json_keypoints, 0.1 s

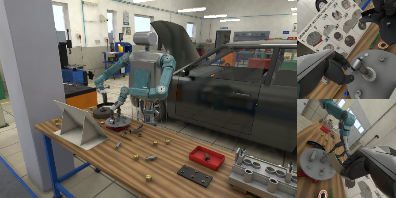R 440 -139 187, 17 31 -93, 45 82 35, 1, tips 15 39 125, 24 55 126, 7 55 125. L 475 37 117, -13 0 -99, -96 25 12, 25, tips 15 -27 124, 24 -66 125, 7 -67 125. Base. Camera 1394 1086 715, -75 -59 -31, -62 78 1
{"right": {"points": [419.7, -176.1, 298.8, 435.4, -147.6, 182.8, 445.0, -130.0, 190.4], "thumb": [15.5, 38.8, 124.6], "index": [24.2, 55.4, 125.6], "middle": [7.1, 55.2, 125.3]}, "left": {"points": [490.3, 37.2, 236.1, 453.4, 42.9, 119.8, 497.0, 31.6, 114.3], "thumb": [15.0, -26.6, 124.4], "index": [23.5, -66.3, 125.3], "middle": [6.8, -67.4, 125.0]}, "base": [0.0, 0.0, 0.000]}

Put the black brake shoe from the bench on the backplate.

{"right": {"points": [421.5, -153.8, 279.7, 432.4, -122.4, 164.0, 438.6, -104.8, 171.1], "thumb": [17.5, 56.9, 117.6], "index": [22.1, 46.2, 122.2], "middle": [5.8, 45.7, 120.4]}, "left": {"points": [473.2, 61.7, 237.7, 442.5, 67.0, 119.7, 482.7, 49.5, 116.7], "thumb": [15.0, -29.1, 123.4], "index": [23.6, -65.5, 125.2], "middle": [5.8, -66.2, 125.0]}}
